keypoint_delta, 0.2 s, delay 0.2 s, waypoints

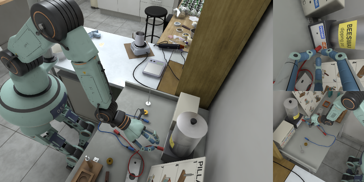R 99 678 316, 78 57 -26, 17 -59 -79, 18, tips 0 -17 146, 14 9 147, -15 9 147. Base. Camera 745, 3 74 67, 100 -4 0

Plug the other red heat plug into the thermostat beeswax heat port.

R495455512447541484475541515t500501500i500500500m501499499 B500500500
